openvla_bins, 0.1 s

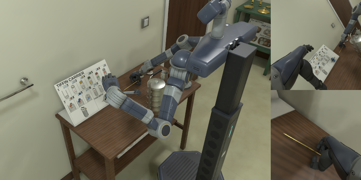R -2 -50 2105, -5 82 57, -74 -42 53, 17, tips 17 24 106, 17 69 107, 6 44 75, -10 40 66, -21 39 60. L -109 7 1347, -11 38 92, 19 91 -36, 96, tips 15 28 114, 21 -121 115, 4 -122 116, -13 -122 112, -28 -118 91. Base. Camera 1255, 0 -79 -62

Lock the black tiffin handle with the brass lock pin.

128 128 128 128 128 128 26 128 128 128 128 128 128 128 128 128 128 128 128 128 128 128 128 128 128 128 128 128 255 128 128 128 128 128 128 128 128 128 128 128 128 128 128 128 128 128 128
